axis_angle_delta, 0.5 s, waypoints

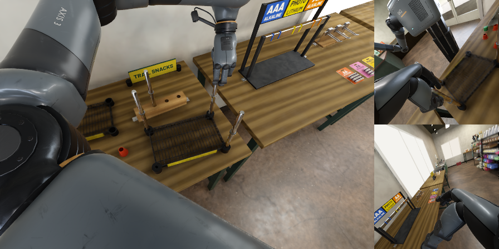R 467 -344 411, 59 61 -53, 72 -69 0, 96, tips 17 -13 122, 29 106 123, 6 107 125, -18 107 121. L 548 153 236, 3 2 -100, 84 54 3, 17, tips 16 -29 123, 25 -63 124, 6 -63 124, -13 -41 58. Base. Camera 111 33 643, 47 25 -85, 47 -88 0

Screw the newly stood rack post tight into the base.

right position: 0.0 -0.1 0.0; rotation: 0.03 -0.33 0.94 0.8
left position: 0.0 0.0 0.1; rotation: -0.03 -0.01 1.00 61.9; gripper: 1.8; thumb: 0.0 -0.1 0.0; index: 0.0 0.0 0.0; middle: 0.0 -0.1 0.1; ring: 0.0 0.1 0.7
base: 0.0 0.0 0.0
